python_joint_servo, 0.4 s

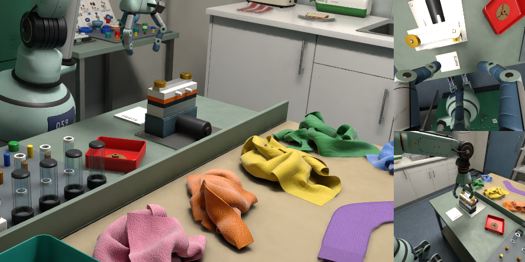R joints 27 8 84 5 77 116, 426 -198 227, 1 -1 -100, -80 -60 0, 79, tips 0 -48 147, 41 23 146, -41 24 147. Torso joints 148. Base. Camera 1167 -1484 570, -37 86 -36, 91 42 6
arm.servo_j([0.463, 0.144, 1.466, 0.088, 1.343, 2.024])
arm.gripper.move(0.079)
arm.move_thumb(0.000, -0.048, 0.147)
arm.move_index(0.041, 0.023, 0.146)
arm.move_middle(-0.041, 0.024, 0.147)
torso.move(0.148)
base.move(0.000, 0.000, 0.000)

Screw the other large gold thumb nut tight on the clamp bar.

arm.servo_j([0.476, 0.079, 1.536, 0.089, 1.346, 2.010])
arm.gripper.move(0.081)
arm.move_thumb(0.000, -0.048, 0.146)
arm.move_index(0.042, 0.024, 0.146)
arm.move_middle(-0.043, 0.025, 0.146)
